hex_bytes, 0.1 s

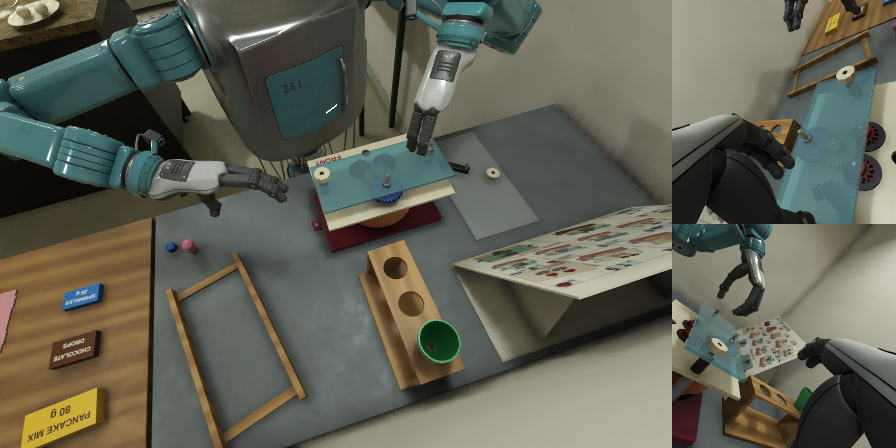R -172 402 268, 49 87 -8, 85 -50 -14, 96, tips 15 -36 107, 21 130 107, 4 131 108. L 122 395 400, 0 100 -1, 38 1 93, 46, tips 15 -16 124, 24 -77 125, 6 -77 125. Base. Camera 603, -7 87 49, 100 8 0

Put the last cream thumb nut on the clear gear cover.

8008008008008008000008008008008008008008008008007178AD82F8068067EA834800800800800800800800800800800800800
